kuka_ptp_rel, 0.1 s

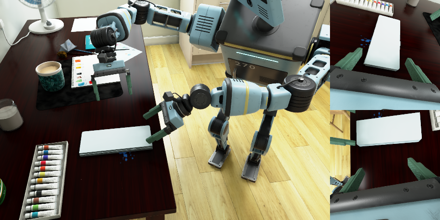R joints -15 116 55 84 -58 63 -35, 628 -411 849, 37 38 -85, 72 -70 0, 110. L joints 130 -7 -92 59 -109 34 24, 682 -230 808, 50 -67 -56, -80 -59 0, 110. Torso joints 198. Camera 1241 142 1452, -67 -37 -65, -48 88 0

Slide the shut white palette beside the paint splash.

R: PTP_REL {A1 0.08, A2 0.01, A3 0.03, A4 -0.04, A5 0.02, A6 0.09, A7 0.00}
L: PTP_REL {A1 1.23, A2 2.53, A3 0.38, A4 3.82, A5 -0.45, A6 1.09, A7 1.60}
